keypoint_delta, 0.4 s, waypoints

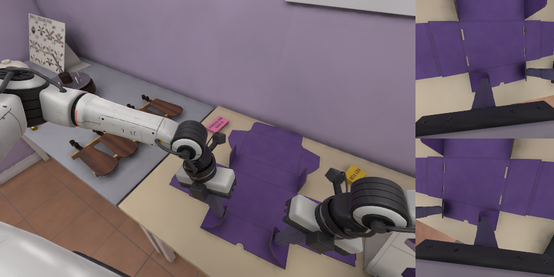R 182 517 157, -25 96 11, 87 27 -41, 0. L 31 515 228, 25 96 -11, 87 -27 -40, 0. Base. Camera 572, 0 71 70, 100 0 0

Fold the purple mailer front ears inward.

R491536503493496505493497505 L508535496507498497507499497 B500500500
